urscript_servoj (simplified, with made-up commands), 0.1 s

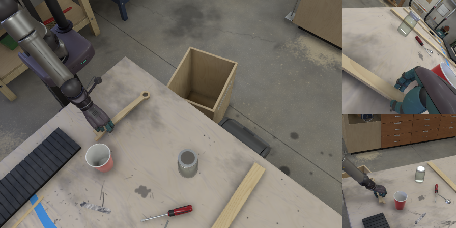R joints 35 24 24 126 -3 -4 -14, 483 -64 907, 0 -1 -100, 100 1 0, 22, tips 16 28 124, 23 65 125, 6 64 125, -9 40 60, -21 40 54. Torso joints 672. Camera 1125 -247 2033, -36 32 -88, 74 68 -6
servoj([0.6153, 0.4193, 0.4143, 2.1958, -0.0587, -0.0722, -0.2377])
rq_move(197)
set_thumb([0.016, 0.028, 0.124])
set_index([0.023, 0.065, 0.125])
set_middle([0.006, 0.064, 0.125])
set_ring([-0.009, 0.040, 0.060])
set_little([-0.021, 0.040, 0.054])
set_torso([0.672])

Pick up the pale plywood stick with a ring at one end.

servoj([0.5389, 0.2901, 0.3670, 2.1562, -0.0608, 0.0190, -0.2459])
rq_move(237)
set_thumb([0.018, 0.056, 0.114])
set_index([0.021, 0.050, 0.120])
set_middle([0.005, 0.050, 0.119])
set_ring([-0.009, 0.041, 0.057])
set_little([-0.021, 0.041, 0.052])
